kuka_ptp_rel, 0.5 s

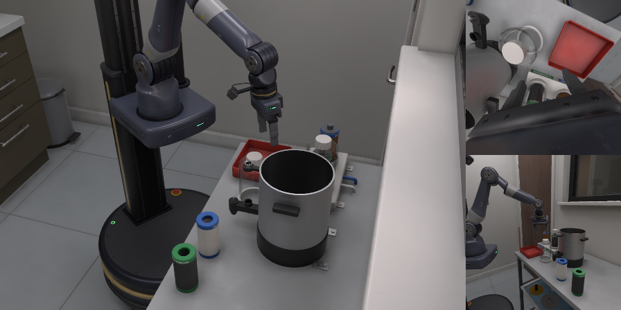R joints -8 31 83 2 59 -63, 543 74 193, 12 4 -99, -94 33 -10, 76. Torso joints 497. Base. Camera 1400 -701 957, -65 49 -59, 61 79 -1

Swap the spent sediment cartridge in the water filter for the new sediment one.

PTP_REL {A1 -9.72, A2 -0.79, A3 5.40, A4 0.36, A5 -13.18, A6 27.34}
